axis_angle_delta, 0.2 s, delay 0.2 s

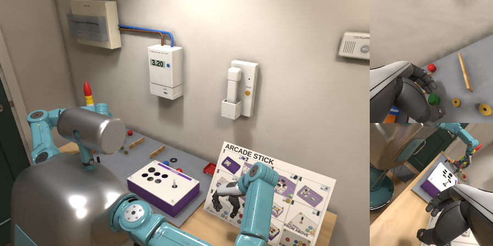R 381 -391 144, 0 0 -100, 6 100 0, 38, tips 16 20 124, 24 73 125, 7 73 125. L 561 383 97, 0 0 -100, -89 -46 0, 36, tips 15 -21 124, 24 -72 125, 6 -72 125. Base. Camera -244 -684 842, 71 53 -46, 59 -81 -1

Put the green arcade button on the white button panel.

right position: 0.0 0.0 0.0; gripper: 3.7; thumb: 0.0 0.0 0.0; index: 0.0 0.0 0.0; middle: 0.0 0.0 0.0
left position: 1.5 5.0 -3.0; rotation: 0.52 -0.79 0.34 0.3; gripper: 3.8; thumb: 0.0 0.0 0.0; index: 0.0 -0.1 0.0; middle: 0.0 -0.1 0.0
